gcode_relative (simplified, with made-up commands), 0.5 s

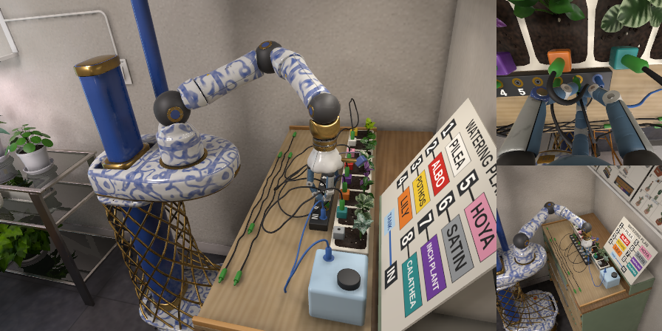R 528 -98 81, 0 -3 -100, -55 -84 3, 4, tips 0 -11 145, 3 7 145, -7 9 147. Base. Camera 622 -910 661, -31 81 -50, 95 29 -11

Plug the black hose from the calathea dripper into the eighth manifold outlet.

G91 G1 X1.4 Y1.6 Z0.3 A0.0 B0.0 C0.0 S0.0
M100 (thumb) 0.0 -11.3 7.1
M100 (index) 13.0 7.6 12.2
M100 (middle) -13.1 7.8 13.2
